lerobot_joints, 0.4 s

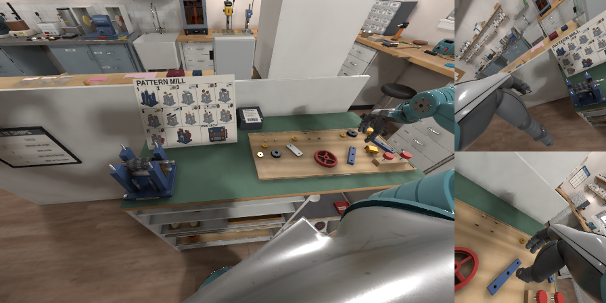R joints 108 121 -102 93 69 -54 25, 246 -733 991, -1 1 -100, 67 -74 -1, 46, tips 15 16 124, 24 78 126, 7 77 125. L joints 120 48 -57 110 89 -115 59, 413 230 1323, 0 0 -100, -100 0 0, 96, tips 15 12 123, 21 -106 124, 4 -106 125. Torso joints 331. Base. Head -30 48. Camera 128 -40 1386, 58 -33 -74, -50 -87 0
{"right_j1.pos": 107.7, "right_j2.pos": 120.9, "right_j3.pos": -102.0, "right_j4.pos": 92.8, "right_j5.pos": 69.5, "right_j6.pos": -54.4, "right_j7.pos": 25.1, "right_grip.pos": 48, "right_thumb_x.pos": 14.9, "right_thumb_y.pos": 16.2, "right_thumb_z.pos": 124.5, "right_index_x.pos": 23.7, "right_index_y.pos": 77.6, "right_index_z.pos": 125.6, "right_middle_x.pos": 6.6, "right_middle_y.pos": 77.3, "right_middle_z.pos": 125.3, "left_j1.pos": 119.6, "left_j2.pos": 47.8, "left_j3.pos": -56.8, "left_j4.pos": 109.8, "left_j5.pos": 88.9, "left_j6.pos": -114.6, "left_j7.pos": 59.2, "left_grip.pos": 100, "left_thumb_x.pos": 15.2, "left_thumb_y.pos": 12.0, "left_thumb_z.pos": 123.1, "left_index_x.pos": 21.2, "left_index_y.pos": -105.7, "left_index_z.pos": 124.2, "left_middle_x.pos": 4.1, "left_middle_y.pos": -106.2, "left_middle_z.pos": 125.3, "t1.pos": 331.4, "forward.pos": 0.0, "left.pos": 0.0, "turn_left.pos": 0.0, "pan.pos": -30.0, "tilt.pos": 47.9}

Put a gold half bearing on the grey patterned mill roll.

{"right_j1.pos": 113.7, "right_j2.pos": 112.0, "right_j3.pos": -111.0, "right_j4.pos": 59.6, "right_j5.pos": 89.1, "right_j6.pos": -46.1, "right_j7.pos": -4.1, "right_grip.pos": 48, "right_thumb_x.pos": 15.1, "right_thumb_y.pos": 16.8, "right_thumb_z.pos": 124.7, "right_index_x.pos": 23.7, "right_index_y.pos": 77.6, "right_index_z.pos": 125.6, "right_middle_x.pos": 6.5, "right_middle_y.pos": 77.0, "right_middle_z.pos": 125.1, "left_j1.pos": 119.7, "left_j2.pos": 47.8, "left_j3.pos": -56.9, "left_j4.pos": 109.7, "left_j5.pos": 89.0, "left_j6.pos": -114.7, "left_j7.pos": 59.1, "left_grip.pos": 100, "left_thumb_x.pos": 15.2, "left_thumb_y.pos": 12.0, "left_thumb_z.pos": 123.1, "left_index_x.pos": 21.2, "left_index_y.pos": -105.7, "left_index_z.pos": 124.2, "left_middle_x.pos": 4.1, "left_middle_y.pos": -106.2, "left_middle_z.pos": 125.3, "t1.pos": 330.5, "forward.pos": -0.1, "left.pos": -0.1, "turn_left.pos": 0.0, "pan.pos": -30.0, "tilt.pos": 47.9}
